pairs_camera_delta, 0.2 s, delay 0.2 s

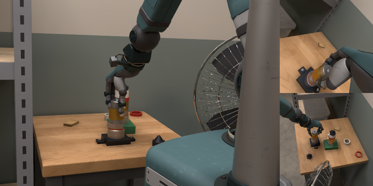R -71 40 993, -5 98 18, -54 -18 82, 38, tips 16 16 124, 21 69 125, 4 69 126. Camera 334, 5 -98 -19

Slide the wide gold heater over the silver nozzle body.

position x=-1 y=+13 z=+2 rotation rx=+0.1 ry=+0.0 rz=+0.0 grip=-15 thumb thumb_x=+1 thumb_y=+17 thumb_z=-3 index index_x=-1 index_y=-10 index_z=-2 middle middle_x=+0 middle_y=-6 middle_z=-2
